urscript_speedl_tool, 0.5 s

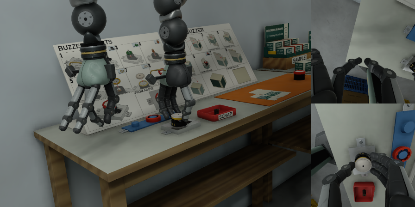R 41 272 919, -2 100 2, -62 -2 79, 39, tips 0 -29 145, 23 25 147, 0 28 147, -23 25 146. L -145 222 762, 1 100 0, 58 0 81, 4, tips 0 12 145, 23 -101 130, 0 -10 147, -23 -101 131. Base. Camera 318, -2 25 97, 100 9 0

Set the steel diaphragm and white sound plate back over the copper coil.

speedl(in_tool([-0.003, -0.002, 0.003, 0.02, -0.01, 0.00]), a=5) # right
rq_move(207) # right
set_thumb([0.000, 0.000, 0.000]) # right
set_index([0.000, 0.000, 0.000]) # right
set_middle([0.000, 0.000, 0.000]) # right
set_ring([0.000, 0.000, 0.000]) # right
speedl(in_tool([0.000, 0.000, 0.000, 0.00, 0.00, 0.00]), a=5) # left
rq_move(247) # left
set_thumb([0.000, 0.000, 0.000]) # left
set_index([0.000, 0.000, 0.000]) # left
set_middle([0.000, 0.000, 0.000]) # left
set_ring([0.000, 0.000, 0.000]) # left
set_base([0.000, 0.000, 0.000])
